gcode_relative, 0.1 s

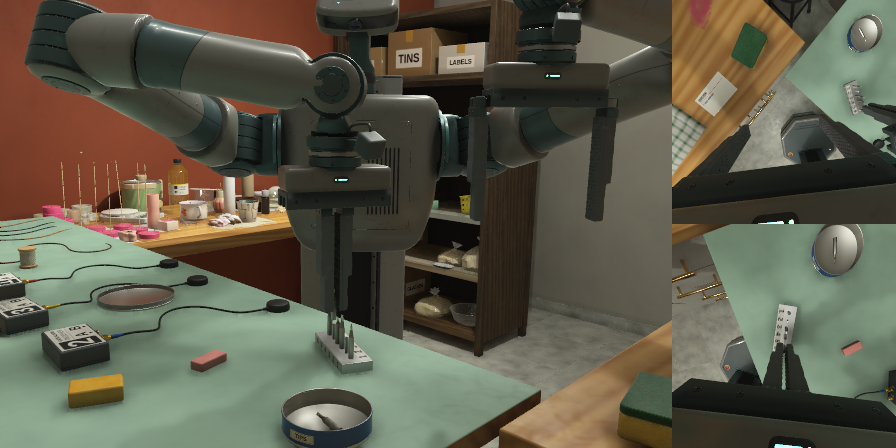R 532 -62 961, 0 0 -100, 29 -96 0, 6. L 561 174 1079, 0 0 -100, 0 -100 0, 128. Camera 1249 -84 1184, -98 3 -17, 3 100 1

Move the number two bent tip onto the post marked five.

T1 G91 G1 X0.0 Y-0.2 Z-2.4 A0.0 B0.0 C0.0 S0.0
